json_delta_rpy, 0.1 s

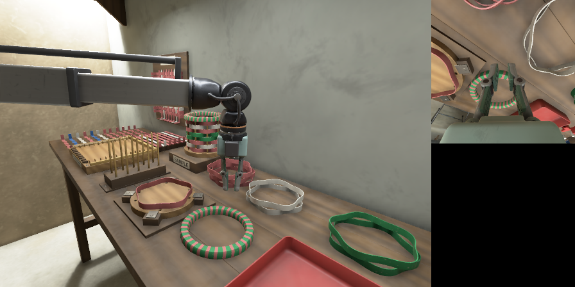R 753 -528 62, 0 0 -100, 66 -76 0, 17. Base. Camera 364 -893 327, 65 71 -28, 74 -67 0

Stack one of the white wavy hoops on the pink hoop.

{"arm": {"position": {"x": 8.2, "y": -4.0, "z": -0.1}, "rotation": {"roll": 0.0, "pitch": 0.0, "yaw": 0.4}}}
